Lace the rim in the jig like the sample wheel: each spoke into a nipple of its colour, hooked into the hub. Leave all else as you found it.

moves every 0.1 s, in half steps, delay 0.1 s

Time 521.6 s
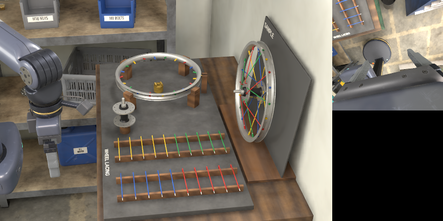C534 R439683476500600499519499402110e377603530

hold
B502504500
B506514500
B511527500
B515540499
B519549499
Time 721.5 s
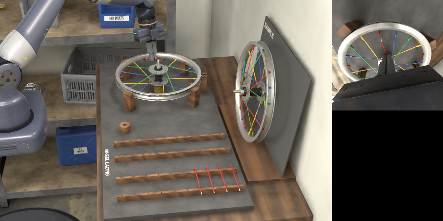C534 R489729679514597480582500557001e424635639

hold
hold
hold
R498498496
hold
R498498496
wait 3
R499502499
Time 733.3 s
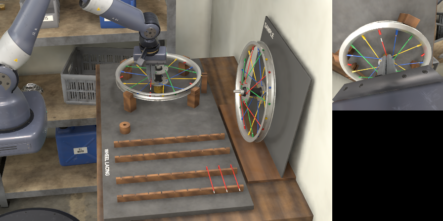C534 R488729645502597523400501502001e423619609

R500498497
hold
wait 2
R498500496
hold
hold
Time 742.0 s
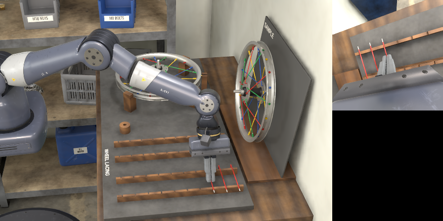C534 R534747530506593463401501486001e454660570

R488462557502482507500
R482468590503470514500
R477472613505458518500
R475472621505452518500
R475472624508448518500
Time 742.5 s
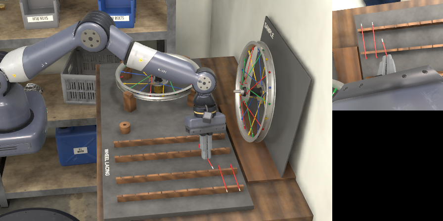C534 R531738548505594467407493465001e451649579

R475474624508442518500
R475472627509438519500
R475470624509438519500
R476470623508436518500
R475470624509432517500
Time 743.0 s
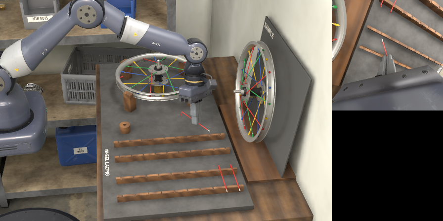C534 R525731583504597476442483421001e445638594

R475472624510432515500
R475472624510432515500
R476472625509432514500
R475474627509432511500
R474478626510434510500
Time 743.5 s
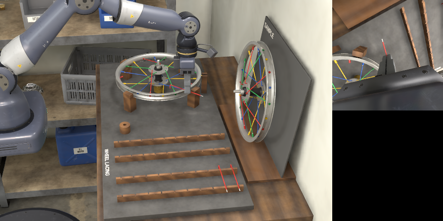C534 R518723621502599486510486401001e439634610

R475482627512434508500
R475488624510438507500
R475496627510442504500
R475504621509448503500
R480520604509458503500
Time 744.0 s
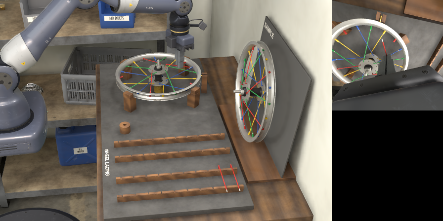C534 R512720656501600496564496423001e437638624

R482532587507466501500
R491536551503480500500
R494534524503492500500
R497520506
R497506500
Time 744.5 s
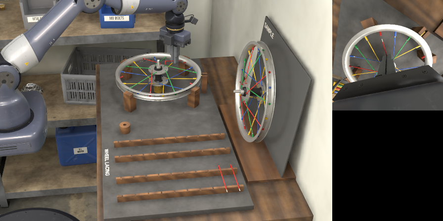C534 R509729673501600500579499439001e439645631

hold
hold
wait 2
R500498494
hold
R500496494
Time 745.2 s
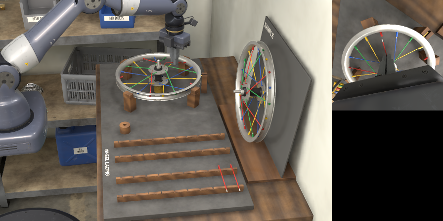C534 R509729673501600500579500438001e439645631

hold
hold
hold
R499500499
R500504500503500500500
R500506500
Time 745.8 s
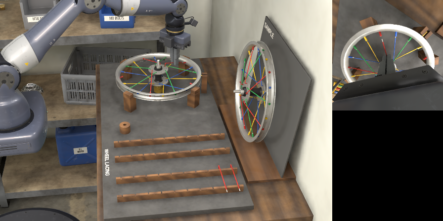C534 R509729672501600500579500438001e439645631

R500506500503500500500
R500504503
R503500503
R503500503
R501502501
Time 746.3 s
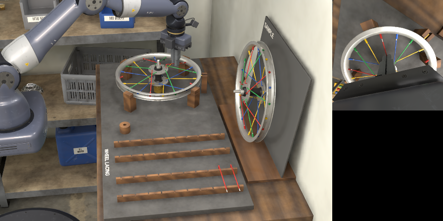C534 R510731673501600502579501438001e440646631

R500500503
hold
R500500500503500500500
R500500497504500498500
hold
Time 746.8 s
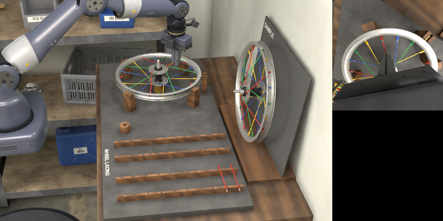C534 R510731674501600504579501439001e440647631

R497500497501500499500
R499500499501502499500
R499500499501502499500
R500500497503500497500
R498500496503500497500
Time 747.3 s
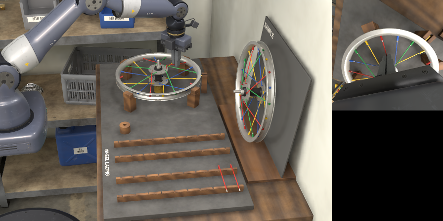C534 R510732674503600505579501438001e439645630

R498500496504500496500
R498500496504500496500
R499500499503500497500
hold
hold
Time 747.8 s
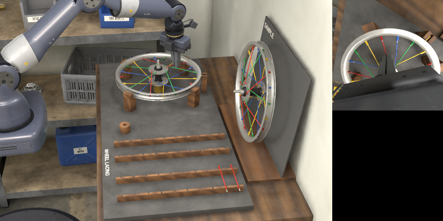C534 R511732674505600508579501438001e438643630

R498498496500500500513
hold
hold
hold
R497496497
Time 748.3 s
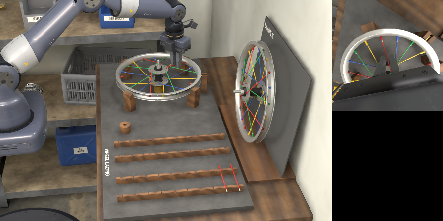C534 R511732674505600508579501438014e439643629

R498484493500502500500
R502470483500506500500
R510468454501514499500
R517474423501526499500
R523482399500538500500
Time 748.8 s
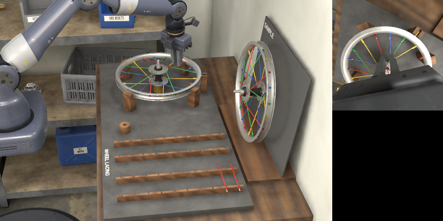C534 R512727667506599508573501432014e438640627

R527488383500548500500
R527492377500554497500
R526496374500558497500
R527500377500560497500
R528502376500562497500
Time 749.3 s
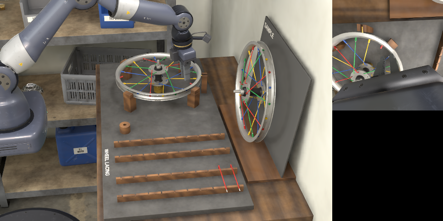C534 R520725636511599504533501406014e438633612

R528502376503566494500
R527504377503566494500
R527506377504566493500
R528508379505566494500
R527506377507568493500
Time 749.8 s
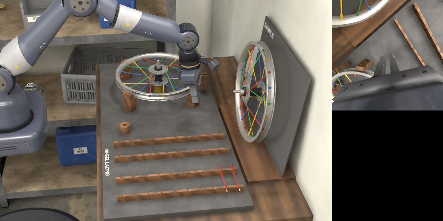C534 R527727602517599499472504404014e440633598

R528506376505568491500
R527510377505566491500
R528512379508562491500
R528512379510560490500
R527512380507556490500
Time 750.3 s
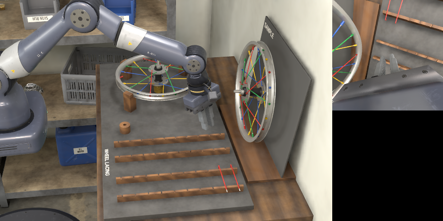C534 R535730568522597495422514439014e444638583

R527516380507554490500
R525520384508548491500
R523528396507540493500
R519536414504530493500
R512542443503520494500
